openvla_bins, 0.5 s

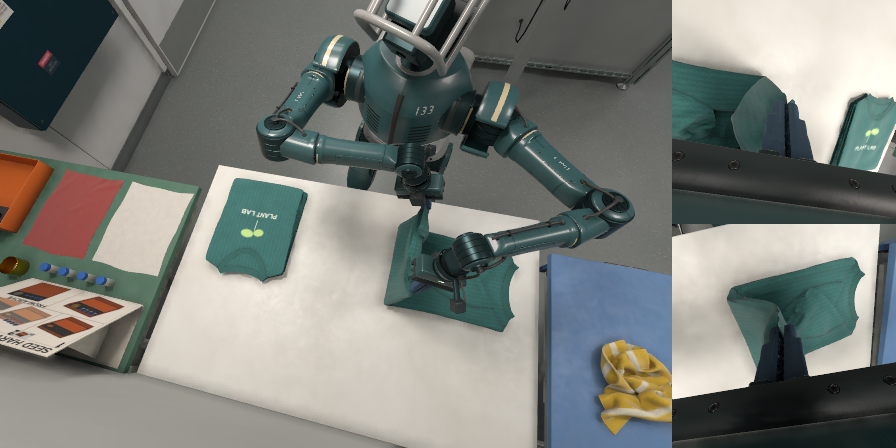R 243 -53 876, 40 40 82, 89 6 -46, 3. L 195 157 794, -32 49 81, -93 -31 -18, 2. Base. Camera 1886, -6 -35 -93

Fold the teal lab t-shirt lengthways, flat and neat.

103 124 131 128 128 128 1 103 124 131 128 128 128 2 122 153 128
